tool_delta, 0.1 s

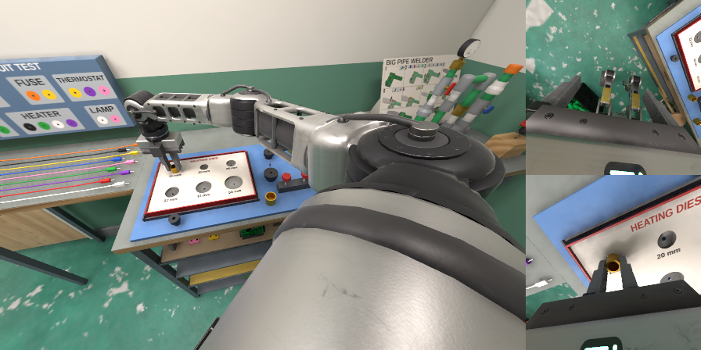R -301 404 432, 0 100 0, 100 0 5, 23. L -338 157 2, 0 100 0, 60 0 80, 110. Base. Head -53 46. Camera 1215, 0 72 70, 100 0 0

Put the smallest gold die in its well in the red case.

R500500503500500500478 B500500500 E500500
